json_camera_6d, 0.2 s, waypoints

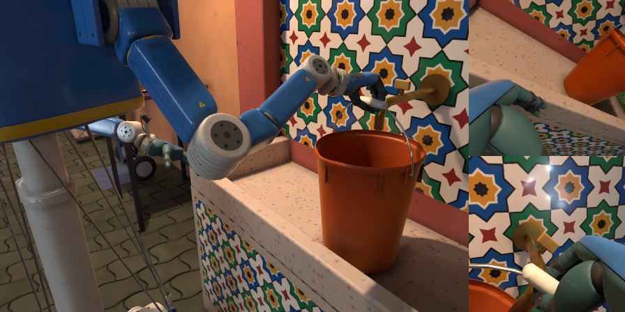R 361 -126 951, 55 67 49, 78 -62 -3, 0, tips 15 39 122, 21 50 124, 5 47 122. L -156 37 1137, 49 58 -65, -73 -14 -67, 96, tips 15 12 123, 21 -106 124, 4 -106 125. Base. Camera 1393, -5 -92 -39
{"right": {"position": [0.361, -0.126, 0.951], "rotation": [-0.289, -0.402, 0.869, 0.780, -0.625, -0.030], "gripper": 0.000, "thumb": [0.015, 0.039, 0.122], "index": [0.021, 0.050, 0.124], "middle": [0.005, 0.047, 0.122]}, "left": {"position": [-0.156, 0.037, 1.137], "rotation": [0.480, -0.801, -0.357, -0.727, -0.136, -0.673], "gripper": 0.096, "thumb": [0.015, 0.012, 0.123], "index": [0.021, -0.106, 0.124], "middle": [0.004, -0.106, 0.125]}, "base": [0.000, 0.000, 0.000]}

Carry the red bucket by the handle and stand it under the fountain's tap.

{"right": {"position": [0.352, -0.122, 0.950], "rotation": [-0.297, -0.394, 0.870, 0.776, -0.631, -0.021], "gripper": 0.000, "thumb": [0.015, 0.037, 0.122], "index": [0.021, 0.052, 0.124], "middle": [0.005, 0.049, 0.122]}, "left": {"position": [-0.156, 0.037, 1.137], "rotation": [0.480, -0.801, -0.358, -0.727, -0.135, -0.673], "gripper": 0.096, "thumb": [0.015, 0.012, 0.123], "index": [0.021, -0.106, 0.124], "middle": [0.004, -0.106, 0.125]}, "base": [0.000, 0.000, 0.000]}
